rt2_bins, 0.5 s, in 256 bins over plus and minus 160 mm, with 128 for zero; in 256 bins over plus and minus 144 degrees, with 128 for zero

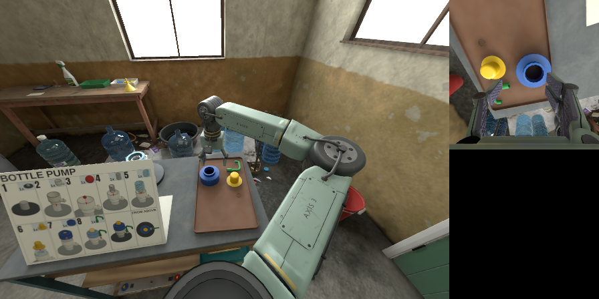R 708 -8 122, 1 0 -100, 25 97 0, 81. Base. Camera 240 -8 584, 76 -7 -65, -10 -100 0

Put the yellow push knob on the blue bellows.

0 108 64 109 128 128 128 83 128 128 128
